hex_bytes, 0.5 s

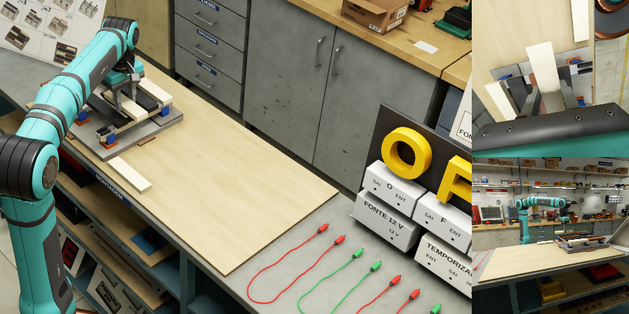R -255 1118 1486, 1 100 0, -71 0 -70, 37. Camera 2119, 3 66 75, 100 -5 0

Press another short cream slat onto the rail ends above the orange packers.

5EEB138EC800800800C0B
